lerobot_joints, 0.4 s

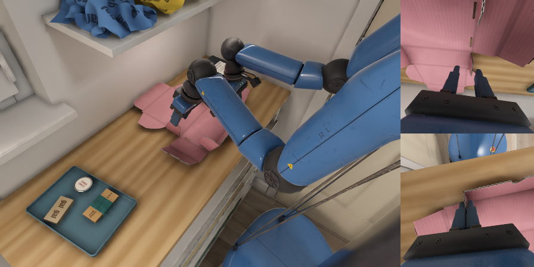R joints -20 21 74 3 -109 9, 481 -64 46, -25 -4 -97, -19 98 1, 7. L joints -10 8 97 -6 -85 17, 553 155 82, 34 5 -94, -13 99 1, 36. Torso joints 738. Base. Camera 93 560 674, 45 -51 -73, -70 -71 6
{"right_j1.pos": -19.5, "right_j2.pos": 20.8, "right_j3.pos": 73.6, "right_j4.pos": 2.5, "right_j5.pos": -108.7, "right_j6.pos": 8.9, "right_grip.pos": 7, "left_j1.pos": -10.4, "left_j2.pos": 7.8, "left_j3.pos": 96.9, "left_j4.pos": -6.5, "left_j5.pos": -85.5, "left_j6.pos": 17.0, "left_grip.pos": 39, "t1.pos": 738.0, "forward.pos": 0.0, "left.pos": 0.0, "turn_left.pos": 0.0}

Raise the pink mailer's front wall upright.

{"right_j1.pos": -19.6, "right_j2.pos": 20.8, "right_j3.pos": 72.8, "right_j4.pos": 2.2, "right_j5.pos": -107.5, "right_j6.pos": 9.2, "right_grip.pos": 0, "left_j1.pos": -16.6, "left_j2.pos": -4.5, "left_j3.pos": 112.0, "left_j4.pos": -4.4, "left_j5.pos": -79.8, "left_j6.pos": -10.1, "left_grip.pos": 39, "t1.pos": 737.6, "forward.pos": 0.0, "left.pos": 0.0, "turn_left.pos": 0.0}
